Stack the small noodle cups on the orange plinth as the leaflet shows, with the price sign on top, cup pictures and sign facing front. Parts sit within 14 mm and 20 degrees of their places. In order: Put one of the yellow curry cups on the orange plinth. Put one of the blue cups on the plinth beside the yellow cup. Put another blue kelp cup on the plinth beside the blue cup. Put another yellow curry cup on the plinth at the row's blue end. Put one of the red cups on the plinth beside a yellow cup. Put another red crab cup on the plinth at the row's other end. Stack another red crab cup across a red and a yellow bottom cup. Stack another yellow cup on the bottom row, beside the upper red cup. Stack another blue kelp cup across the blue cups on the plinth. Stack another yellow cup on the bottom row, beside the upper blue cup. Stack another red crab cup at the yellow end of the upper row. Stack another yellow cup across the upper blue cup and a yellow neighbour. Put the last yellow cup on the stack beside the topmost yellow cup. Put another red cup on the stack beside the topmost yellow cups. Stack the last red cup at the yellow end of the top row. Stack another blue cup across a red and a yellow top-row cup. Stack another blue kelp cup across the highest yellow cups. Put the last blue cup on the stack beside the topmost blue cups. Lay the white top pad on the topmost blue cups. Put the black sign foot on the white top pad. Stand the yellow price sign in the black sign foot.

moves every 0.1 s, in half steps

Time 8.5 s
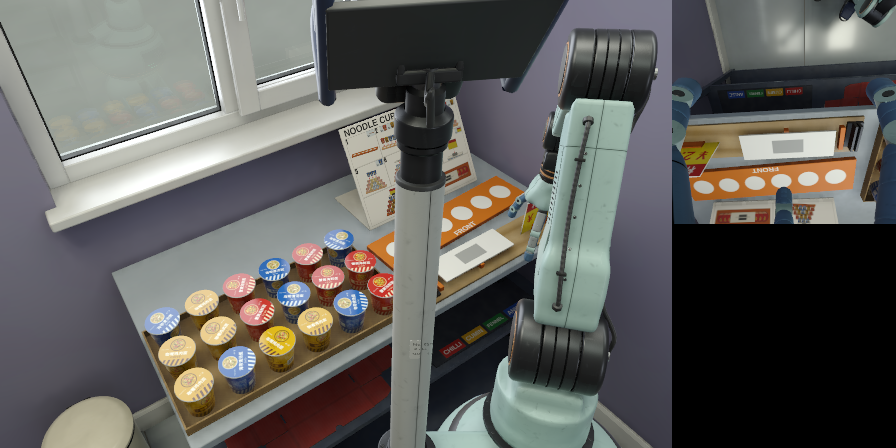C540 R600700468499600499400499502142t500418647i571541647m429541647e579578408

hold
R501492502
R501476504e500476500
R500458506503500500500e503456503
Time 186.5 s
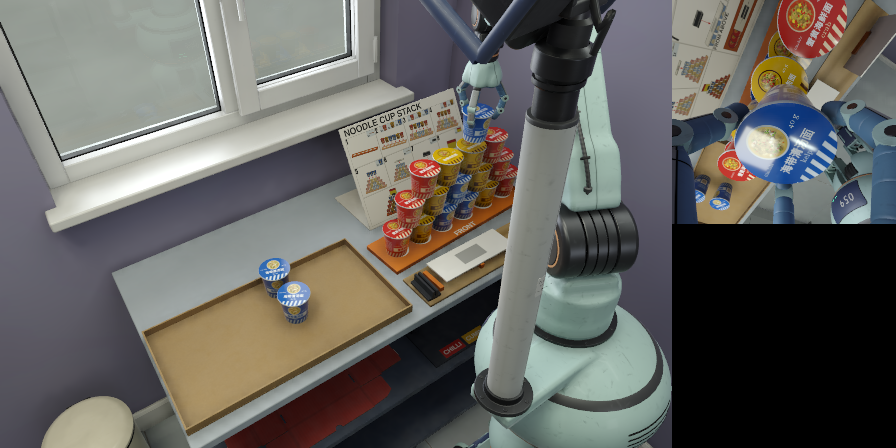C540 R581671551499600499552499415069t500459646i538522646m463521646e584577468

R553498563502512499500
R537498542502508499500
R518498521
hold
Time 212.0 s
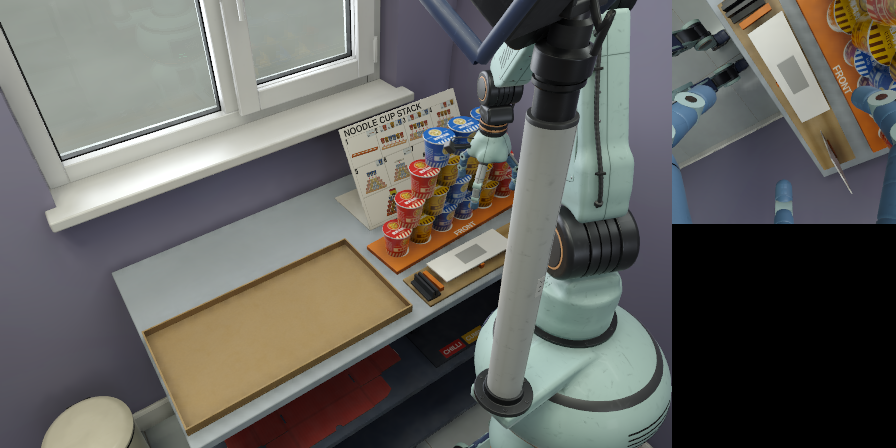C540 R575694500500600499546501589123t500430647i560535647m440534647e582564446

R500622500
R498624501
R499622498
R500612500
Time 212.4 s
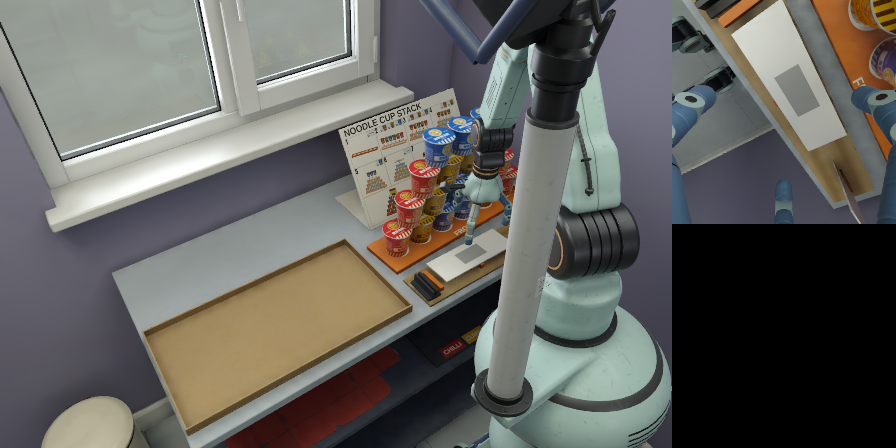C540 R575722499500600499546501589123t500430647i560535647m440534647e579578468

R500598500
R500578500
R500552500
R500528500
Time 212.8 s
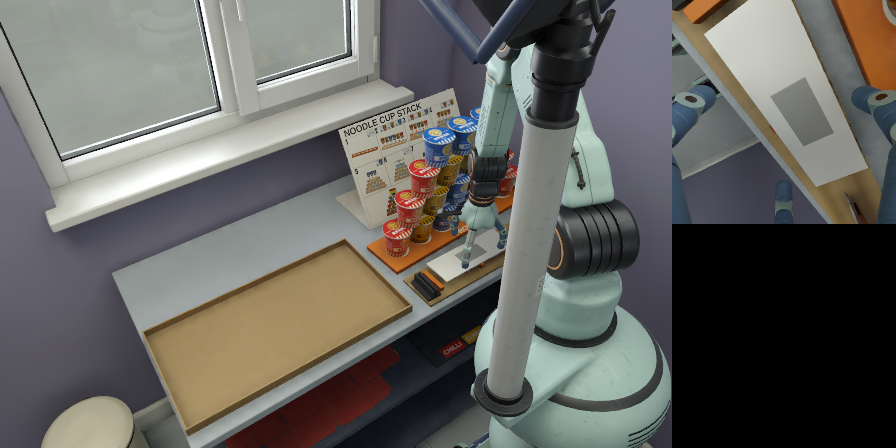C540 R576739499500600499546500589123t500430647i560535647m440534647e577591480

hold
hold
hold
hold
hold
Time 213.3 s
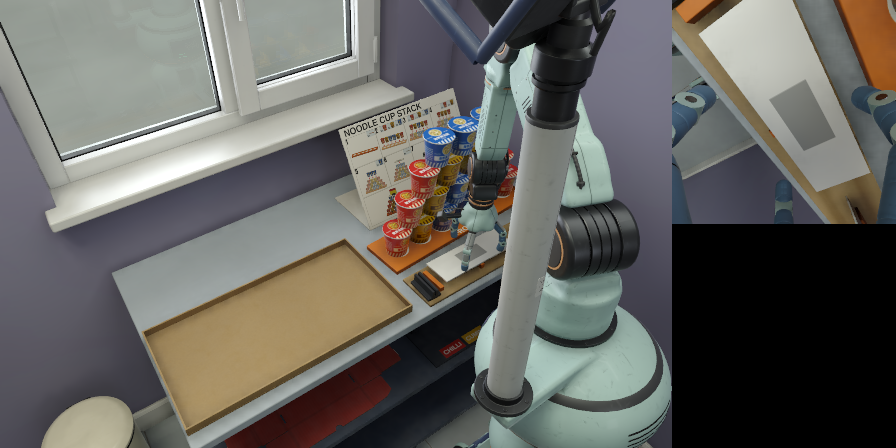C540 R576740499500600500546500589123t500430647i560535647m440534647e576592481

R500516500
R501534502
R501538502500498500500
R500534500
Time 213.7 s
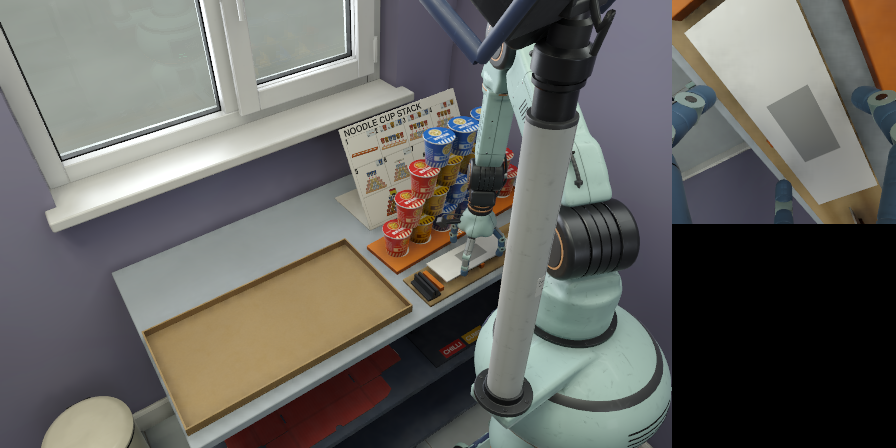C540 R576746500500600500546500589123t500430647i560535647m440534647e576597485

R500526500
R500518500
R500510500
R500504500
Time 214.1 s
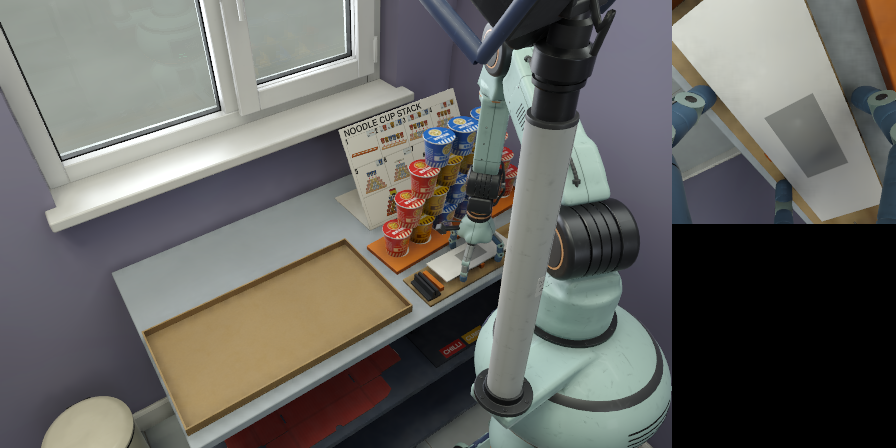C540 R576750500501600500546500589123t500430647i560535647m440534647e575601487

hold
hold
Rt500505501i495497501m504498501
hold
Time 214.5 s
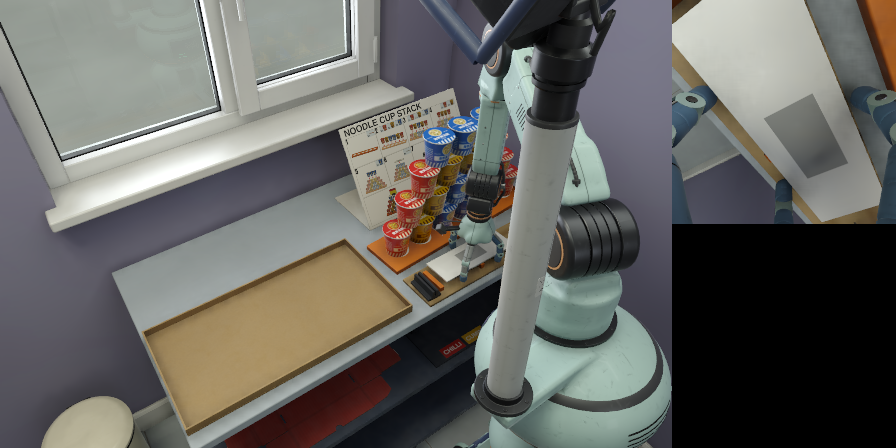C540 R576750500500600500546500589120t500432647i558534647m441534647e575601487

hold
Rt500502500i497498500m503499500
Rm502499500
Rt500501500i498499500
Rt500502500i498499500m502499500
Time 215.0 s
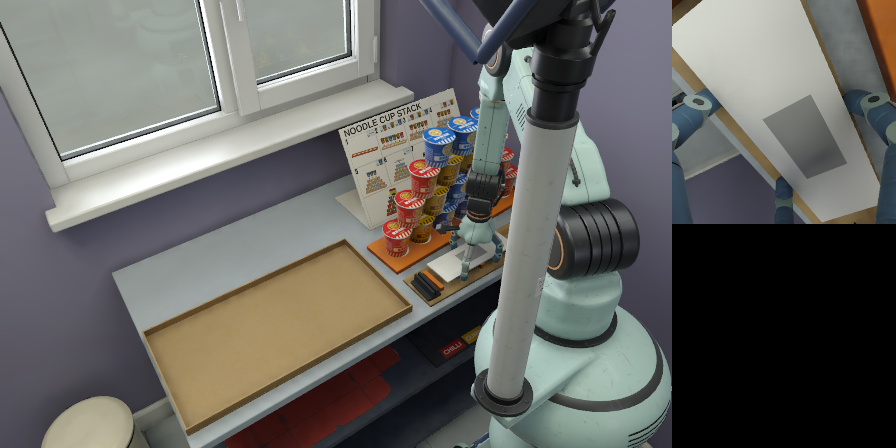C540 R576750500500600500546500589111t500436647i554531647m445532647e575601487

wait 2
Rt500501499i498498499m501499499
hold
Rt500500499
R500496500t500502500i496497500m502499500
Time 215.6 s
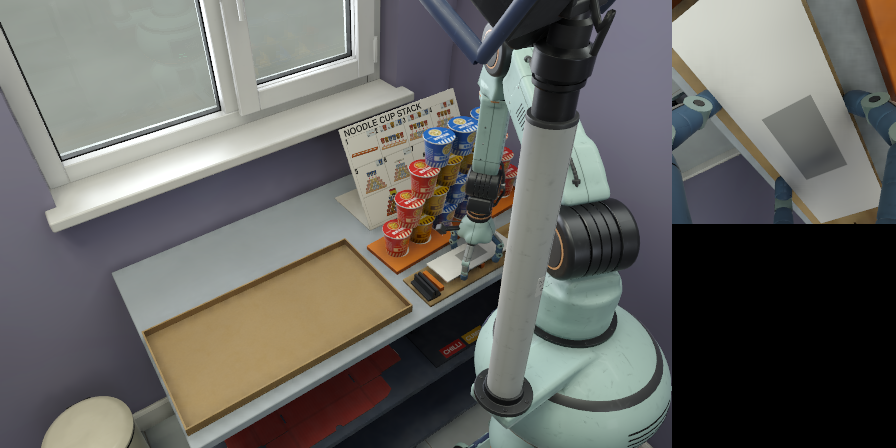C540 R576750500500600500546500589110t500436646i554531646m445531646e575601487

R500480500t500504500i494497501m504499500
R500460500t500506500m506499500
R498432501t500507501i494497501m507499501
R499408498t500508501i493497501m508499501
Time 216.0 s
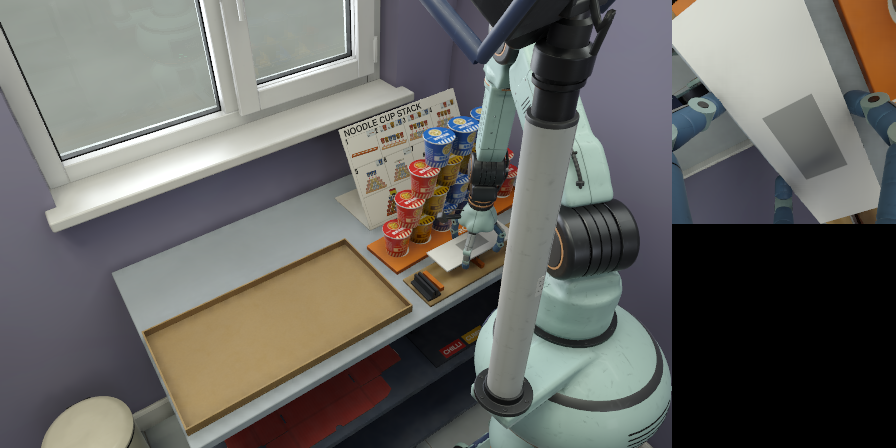C540 R575738500500600500545500589105t500441647i554531646m447530647e576593482

R500394497
R502388499
R501388502
R498388501
